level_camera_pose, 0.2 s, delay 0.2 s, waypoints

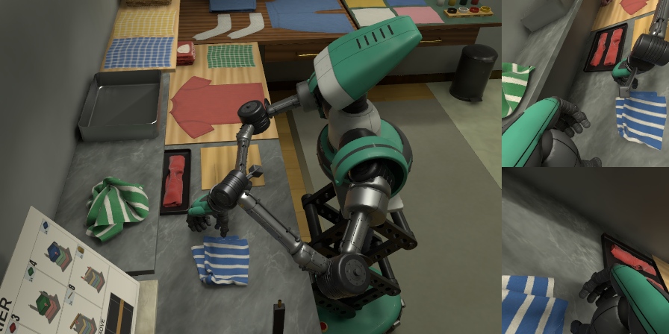R -140 1141 1004, 2 100 -1, -96 2 28, 33, tips 15 22 124, 21 70 126, 4 72 125, -12 72 121, -27 74 109. L -96 901 782, 8 99 -8, 74 -12 -66, 45, tips 15 -17 124, 21 -77 125, 4 -77 125, -13 -77 122, -28 -79 110. Base. Camera 1210, 0 66 75, 100 0 0
R465785501502600499404502528033t500500500i500500500m500500500r500500500l500500500 L476725446508599492574488434045t500500500i500500500m500500500r500500500l500500500 B500500500

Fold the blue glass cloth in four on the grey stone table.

R462788498503600499409503540032t500501500 L476725446509599492574488434045m500502500
